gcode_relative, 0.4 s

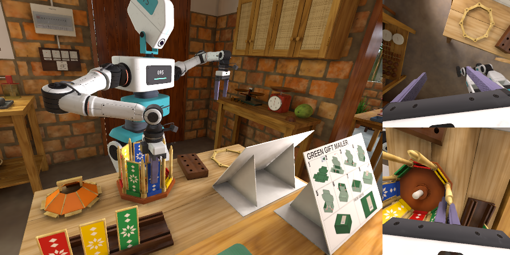R 420 -354 90, -1 -1 -100, 88 -47 0, 4. L 350 375 300, 0 0 -100, 0 -100 0, 128. Base. Camera 849 -808 538, -48 80 -35, 84 53 6

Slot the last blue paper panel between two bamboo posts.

T1 G91 G1 X0.0 Y0.1 Z-0.4 A0.0 B0.0 C0.0 S19.4
